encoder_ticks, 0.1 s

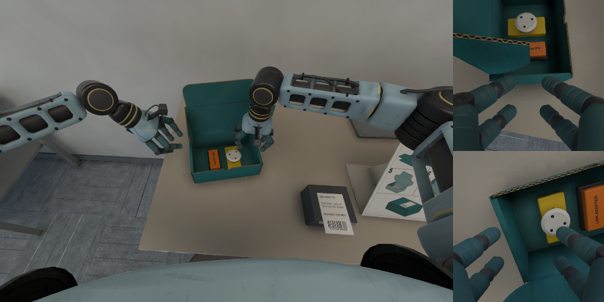R joints 83 37 -93 102 83 -82 -15, 464 -106 126, 2 4 -100, 17 98 4, 57, tips 19 -37 131, 19 37 131, -19 37 131, -19 -37 130. L joints 81 61 -91 110 104 -58 44, 458 138 161, 6 -53 -85, -100 -4 -4, 26, tips 18 21 131, 19 -21 131, -19 -21 131, -19 21 131. Torso joints 722. Base. Head -3 57. Camera 124 -2 609, 54 -3 -84, -6 -100 0
2998,2468,987,3204,2992,1120,1879,57,19,-37,131,19,37,131,-19,37,131,-19,-37,130,2971,2746,1018,3301,3230,1387,2549,26,18,21,131,19,-21,131,-19,-21,131,-19,21,131,722,0,0,2048,2008,2695

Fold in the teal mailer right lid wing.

2992,2603,1005,3293,2996,1129,1968,58,19,-37,131,19,37,131,-19,37,131,-19,-37,130,3011,2685,977,3433,3053,1343,2803,26,18,21,131,19,-21,131,-19,-21,131,-19,21,131,722,0,0,2048,2008,2695
